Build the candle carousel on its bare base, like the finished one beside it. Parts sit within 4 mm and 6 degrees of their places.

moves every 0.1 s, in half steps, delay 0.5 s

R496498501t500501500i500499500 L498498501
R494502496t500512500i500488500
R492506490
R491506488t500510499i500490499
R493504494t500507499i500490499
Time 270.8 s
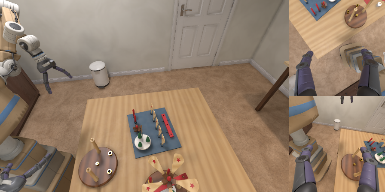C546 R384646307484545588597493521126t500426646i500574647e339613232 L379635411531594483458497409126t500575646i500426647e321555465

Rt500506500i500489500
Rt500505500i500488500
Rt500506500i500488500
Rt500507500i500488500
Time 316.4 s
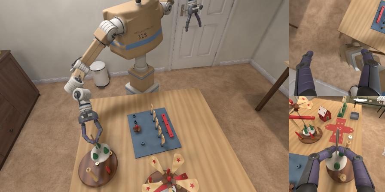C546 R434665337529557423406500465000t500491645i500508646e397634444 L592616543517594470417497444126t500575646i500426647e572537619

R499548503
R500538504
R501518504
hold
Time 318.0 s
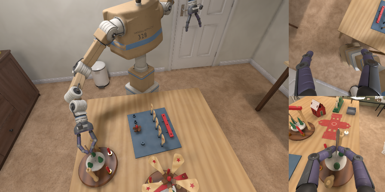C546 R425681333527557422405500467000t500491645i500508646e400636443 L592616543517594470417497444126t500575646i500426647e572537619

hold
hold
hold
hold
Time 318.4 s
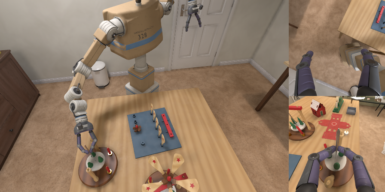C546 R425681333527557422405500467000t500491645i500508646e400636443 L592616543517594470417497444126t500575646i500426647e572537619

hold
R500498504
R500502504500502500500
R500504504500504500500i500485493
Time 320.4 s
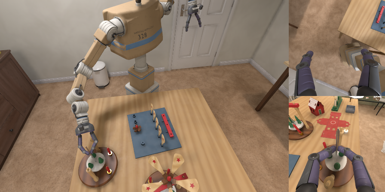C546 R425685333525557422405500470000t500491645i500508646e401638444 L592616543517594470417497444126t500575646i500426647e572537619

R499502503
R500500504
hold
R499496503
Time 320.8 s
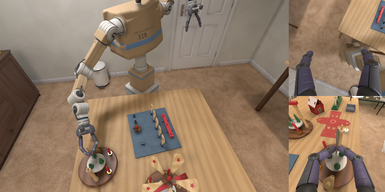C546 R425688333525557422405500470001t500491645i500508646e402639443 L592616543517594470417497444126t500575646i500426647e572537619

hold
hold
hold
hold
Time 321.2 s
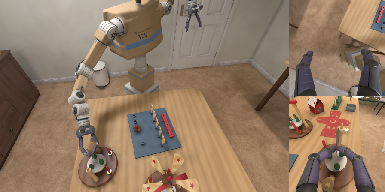C546 R425689333525557422405500470000t500491645i500508646e403639443 L592616543517594470417497444126t500575646i500426647e572537619

hold
Rt500510496i500487494
R501496504t500504499i500494498
Rt500499500i500501500
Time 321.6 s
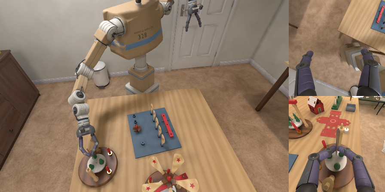C546 R425689333525557422405500470000t500491645i500508646e403639443 L592616543517594470417497444126t500575646i500426647e572537619

Rt500497500i500503500
Rt500495500i500504500
Rt500489500i500511500
Rt500492500i500509500
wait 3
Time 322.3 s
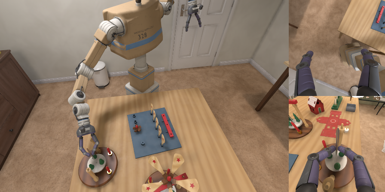C546 R425689333525557422405500470006t500488646i500510647e403639443 L592616543517594470417497444126t500575646i500426647e572537619

hold
hold
R494486517t500493500i500507500
R489474532
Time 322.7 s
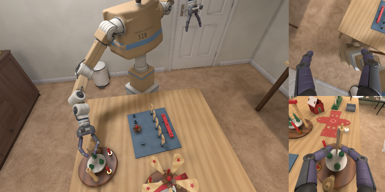C546 R425689333525557422405500470023t500480646i500519647e403639443 L592616543517594470417497444126t500575646i500426647e572537619

R487468539
R489468538
R489470538
R490472536
R494482524
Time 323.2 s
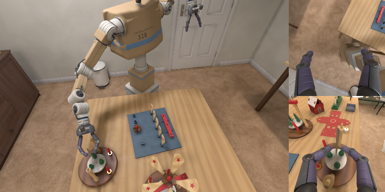C546 R425687335525557422405500470030t500476646i500523647e402639444 L592616542517594470417497444126t500575646i500426647e572537619

R497490510
hold
hold
hold
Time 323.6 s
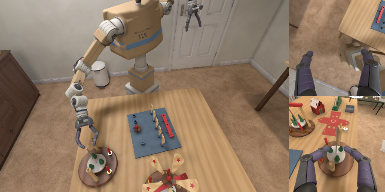C546 R422682343525557422405500470037t500473646i500527647e396639452 L592616543517594470417497444126t500575646i500426647e572537619

Re529530502
Re563556502
Re582562496
Re589552487
Re591542480
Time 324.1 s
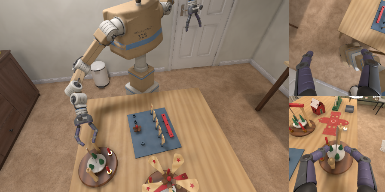C546 R422680345525557422405500470037t500473646i500527647e395639455 L592616543517594470417497444126t500575646i500426647e572537619

Re594530472
Re592518467
Re593506462
Re590496457
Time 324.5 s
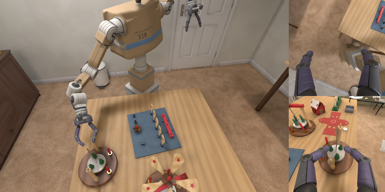C546 R422680345525557422405500470037t500473646i500527647e405648454 L592616543517594470417497444126t500575646i500426647e572537619

R498496501e586486456
Re582478456
Re575470456
Re590460449
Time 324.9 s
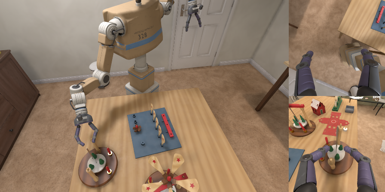C546 R422680345525557422405500469037t500473646i500527647e425655449 L592616543517594470417497444126t500575646i500426647e572537619

R505498502e579456455
Re572454459
Re559458469
R503488503e541474484
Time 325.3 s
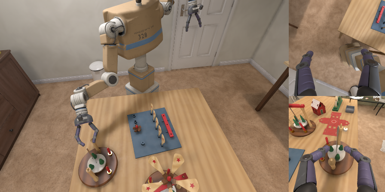C546 R421680345525557422405499469037t500473646i500527647e440653441 L592616543517594470417497444126t500575646i500426647e572537619

R517472500
R534452493501502502500
R552432491
R567420489500502500500
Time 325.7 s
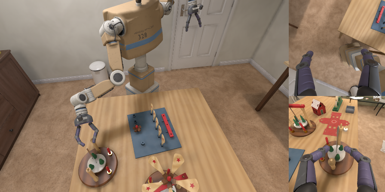C546 R422680345526556421405500469037t500473646i500527647e456644431 L592616543517594470417497444126t500575646i500426647e572537619

R574416491
R577418494499502498500
R577422498
R581424503
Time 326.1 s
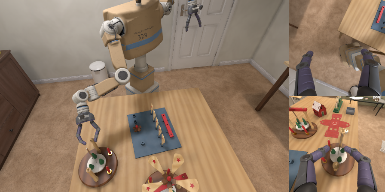C546 R427674343525557422405500470037t500473646i500527647e464640429 L592616543517594470417497444126t500575646i500426647e571537619

R584426506498500501500
R586432512
R591436519
R592444527499500498500
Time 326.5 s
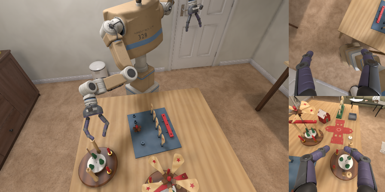C546 R443657341523557421404500472037t500473646i500527647e472641434 L592616543517594470417497444126t500575646i500426647e571537619

R595454536
R596466544499500498500
R594478554
R590494562
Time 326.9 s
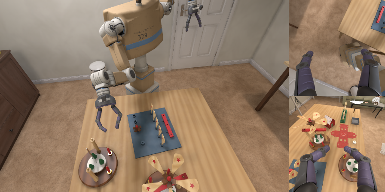C546 R461642343522557421404500472037t500473646i500527647e469648440 L592616543517594470417497444126t500575646i500426647e571537619

R584508568500500500500
R577522571
R569534574e457478478
R564546576e467474476
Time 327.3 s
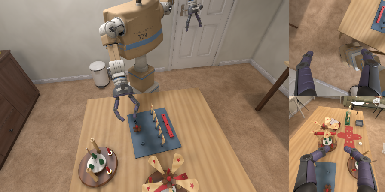C546 R482634351522557421404500474037t500473646i500527647e457652440 L592616543517594470417497444126t500575646i500426647e571537619

R557552575e478470470
R552558574500500500500
R545564573
R540562564e518464468
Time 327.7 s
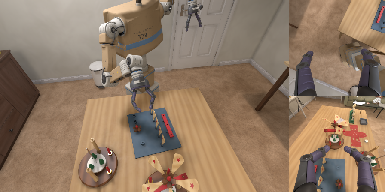C546 R500638366521557421403500475037t500473646i500527647e442649435 L592616543517594470417497444126t500575646i500426647e571537619

R531554552e522446457
R522546541502500499500e533432451
R516544537e546436459
R515552539e567446472
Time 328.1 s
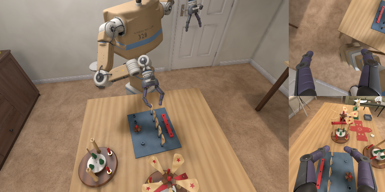C546 R512650382520557420403499475037t500473646i500527647e436641428 L592616543517594470417497444126t500575646i500426647e571537619

R516562543e583460487
R517568545e589482504
R519576549501502502500e587512525
R519588550e576540542
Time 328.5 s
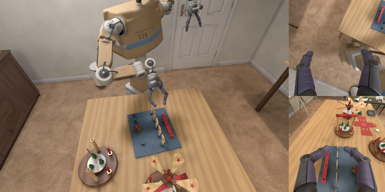C546 R518662392520556420403500476037t500473646i500527647e441630418 L592616543517594470417497444126t500575646i500426647e571537619

R519596549e555562554
R520602542502500499500e534582566
R522602528e509598580
R520600514e485606594
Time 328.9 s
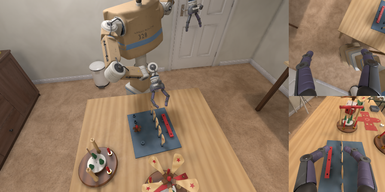C546 R523676401520557420403500475037t500473646i500527647e457621415 L592616543517594470417497444126t500575646i500426647e571537619

R517596494499502498500e470600601
R512586474e476576593
R507566467500500500500e485546566
R502538471e495520536
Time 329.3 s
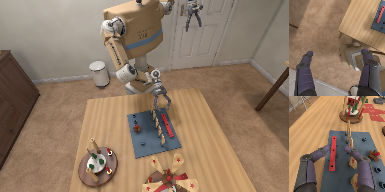C546 R528697410519557420403500477037t500473646i500527647e471632426 L592616543517594470417497444126t500575646i500426647e571537619

R499516481502498499500e497508514
R497504493
hold
hold
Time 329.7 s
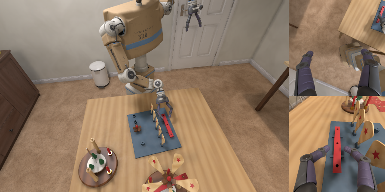C546 R532716408518556419402500478038t500473646i500527647e468652446 L592616543517594470417497444126t500575646i500426647e571537619

hold
hold
R497498497
hold
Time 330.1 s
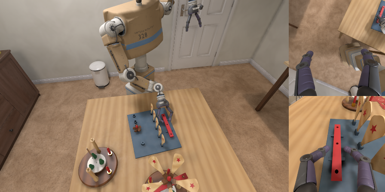C546 R532720405518557420403500478038t500473646i500527647e467655451 L592616543517594470417497444126t500575646i500426647e571537619

hold
hold
Re501504508
Re500510523
Re502514533
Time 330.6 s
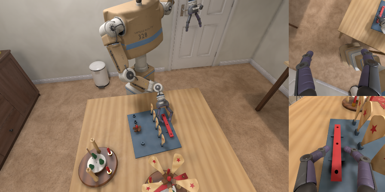C546 R532720404519557420403500478038t500473646i500527647e467655451 L592616543517594470417497444126t500575646i500426647e571537619

Re504514537
Re505512536
hold
hold
hold
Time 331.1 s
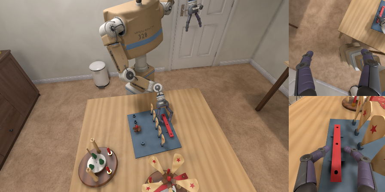C546 R532720404519557420403500478038t500473646i500527647e467656453 L592616543517594470417497444126t500575646i500426647e571537619

R498504490
R501512480
R503514480
R504512481t500504500i500495500
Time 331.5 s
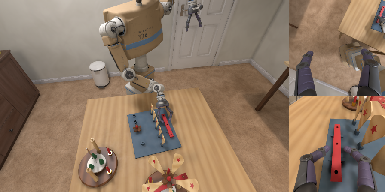C546 R532720404518557420403500478038t500473646i500527647e467658459 L592616543517594470417497444126t500575646i500426647e571537619

R501508485
R500504489t500504500i500495500
Rt500504500i500495500
Rt500504500i500495500
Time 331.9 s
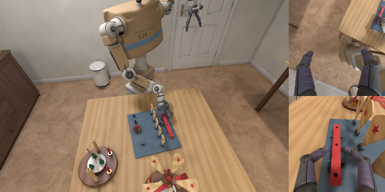C546 R532722402518557420403500478038t500473646i500527647e468658459 L592616543517594470417497444126t500575646i500426647e571537619

Rt500504500i500495500
Rt500504501i500495500
Rt500503499i500494498
Rt500511496i500482493
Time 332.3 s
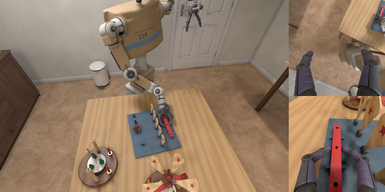C546 R533724399518557420403500478029t500477646i500522647e470657459 L592616543517594470417497444126t500575646i500426647e571537619

Rt500518491i500472486
Rt500520490i500470484
Rt500521490i500469484
Rt500520491
